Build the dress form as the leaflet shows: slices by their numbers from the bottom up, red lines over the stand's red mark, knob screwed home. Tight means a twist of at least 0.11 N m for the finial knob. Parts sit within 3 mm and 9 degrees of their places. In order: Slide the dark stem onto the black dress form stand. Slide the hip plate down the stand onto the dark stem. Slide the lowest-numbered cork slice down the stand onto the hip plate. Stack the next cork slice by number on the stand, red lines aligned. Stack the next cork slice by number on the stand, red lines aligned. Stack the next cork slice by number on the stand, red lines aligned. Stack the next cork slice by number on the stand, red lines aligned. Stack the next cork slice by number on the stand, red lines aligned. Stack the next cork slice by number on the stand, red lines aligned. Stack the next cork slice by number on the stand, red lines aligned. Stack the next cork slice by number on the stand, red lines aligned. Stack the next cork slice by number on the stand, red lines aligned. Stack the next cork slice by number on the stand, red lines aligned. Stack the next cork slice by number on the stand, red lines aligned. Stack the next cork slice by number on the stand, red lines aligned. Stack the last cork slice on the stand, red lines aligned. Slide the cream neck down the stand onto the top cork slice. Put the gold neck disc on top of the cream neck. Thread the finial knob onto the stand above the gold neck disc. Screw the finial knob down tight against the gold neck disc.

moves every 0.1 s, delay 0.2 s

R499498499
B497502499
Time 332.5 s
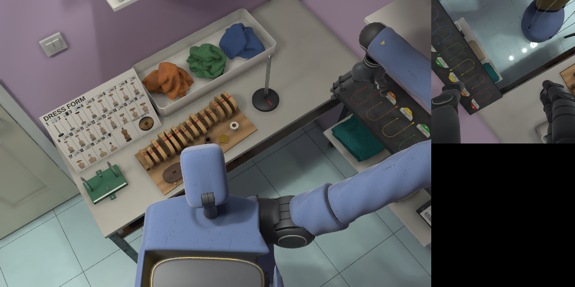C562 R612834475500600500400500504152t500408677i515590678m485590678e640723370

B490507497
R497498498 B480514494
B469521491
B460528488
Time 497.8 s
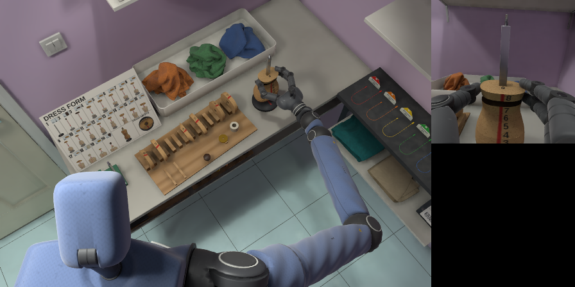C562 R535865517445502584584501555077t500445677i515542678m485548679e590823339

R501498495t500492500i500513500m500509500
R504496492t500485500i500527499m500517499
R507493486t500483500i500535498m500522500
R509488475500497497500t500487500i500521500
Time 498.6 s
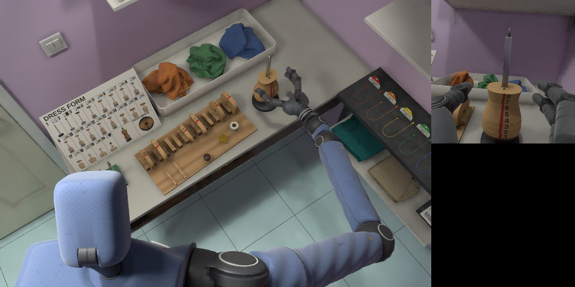C562 R539861505442506581581496559129t500423677i515577678m485574678e602814328

R455489465494478474500
R443493472494478474500
R437496476493478474500e503465539
R434497479493479474500e495469549
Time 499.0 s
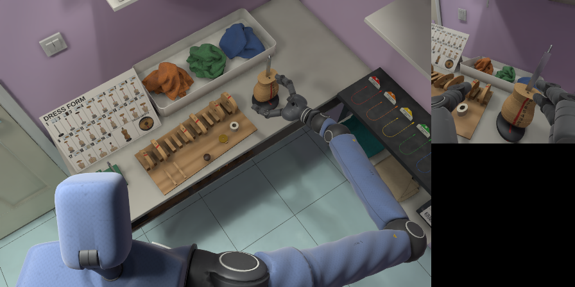C562 R528857490430528566562479575128t500424676i515575678m485574678e611799329

R434497480493479474500e488473555
R433500479494480476500e481479558
R432501480494481477500e474483561
R432504480494483479500e468486563
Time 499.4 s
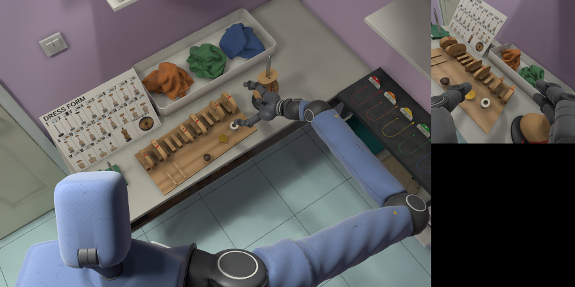C562 R503857479430557543529468590128t500424676i515575678m485574678e610787345

R432505480495484480500e462488564
R432507480495485481500e455489565
R432507480496485481500e448489566
R433508480496486482500e442488565
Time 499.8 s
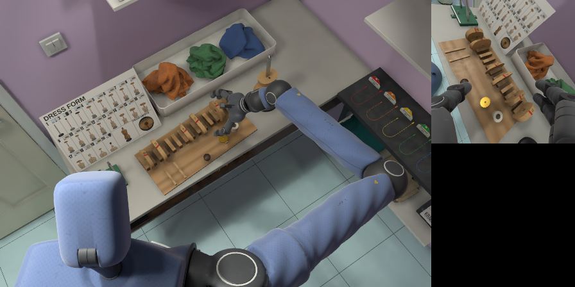C562 R477860470442578524498469595128t500424676i515575678m485574678e598782369

R435508480496487482500
R438508481496488483500
R440509480496488484500
R441510481497489485500e427478551
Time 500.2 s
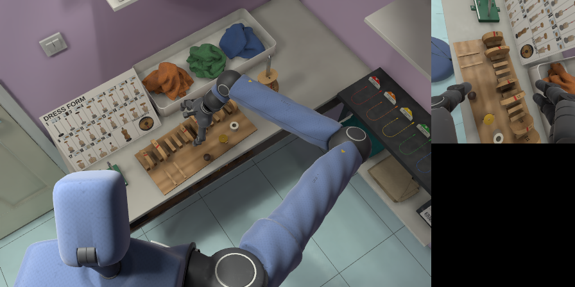C562 R451865461460591510473477593128t500424676i515575678m485574678e575778393

R442512482497489486500e425472547
R443515483498490487500e421482539
R443519483498491488500e418497530
R446521485498492489500e421498523
